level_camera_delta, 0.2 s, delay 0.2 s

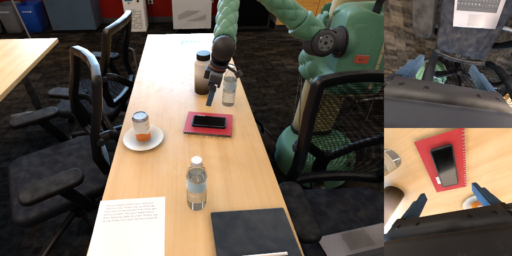R 69 578 928, -20 98 3, -14 0 -99, 110. L 782 590 678, 0 100 0, -100 0 -3, 110. Camera 737, -1 63 78, 100 1 0

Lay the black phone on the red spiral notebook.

done
